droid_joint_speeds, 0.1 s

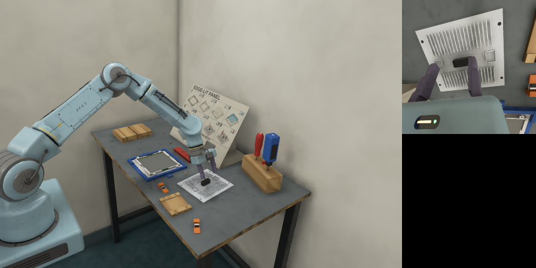R joints -25 60 -39 87 2 44 -116, 654 -60 857, 6 -42 -91, -99 -12 -1, 55. Torso joints 529. Base. Camera 71 -796 1481, 55 72 -43, 81 -59 4

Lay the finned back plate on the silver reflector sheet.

[-0.02, 0.14, 0.07, 0.01, 0.07, -0.15, 0.13, 0.24, 0.000, 0.000, 0.000, 0.00]
